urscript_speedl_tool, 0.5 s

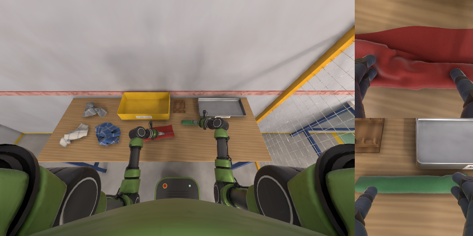R 182 781 468, 1 77 64, 99 -7 7, 118, tips 0 -68 146, 12 67 147, -12 67 147. L -178 844 374, -7 93 36, 99 4 10, 118, tips 0 68 145, 12 -67 147, -12 -67 147. Base. Head 0 58. Camera 881, 0 85 53, 100 0 0

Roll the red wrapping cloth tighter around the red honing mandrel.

speedl(in_tool([0.000, 0.000, 0.000, 0.00, 0.00, 0.00]), a=5) # right
rq_move(17) # right
set_thumb([0.000, 0.000, 0.000]) # right
set_index([0.000, 0.000, 0.000]) # right
set_middle([0.000, 0.000, 0.000]) # right
speedl(in_tool([-0.027, -0.001, -0.014, 0.00, 0.00, 0.00]), a=5) # left
rq_move(18) # left
set_thumb([0.000, 0.000, 0.000]) # left
set_index([0.000, 0.000, 0.000]) # left
set_middle([0.000, -0.001, -0.002]) # left
set_base([0.000, 0.000, 0.000])
set_head([0.00, 0.00])
